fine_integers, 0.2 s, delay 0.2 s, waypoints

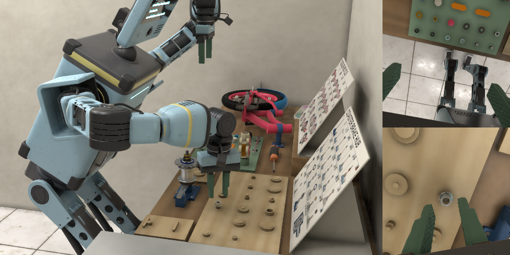R 503 -280 59, 0 0 -100, -87 -49 0, 30. L 354 213 354, 0 0 -100, 0 -100 0, 110. Base. Camera 715 -1389 627, -24 92 -32, 97 25 -1
50283,-27978,5877,27090,-15873,2,3043,35387,21308,35406,-31414,-48,-14,11000,0,0,0

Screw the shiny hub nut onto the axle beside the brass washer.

50283,-27978,3477,27204,-15784,34,2343,35432,21217,35391,-31414,-49,-16,11000,12,27,-1
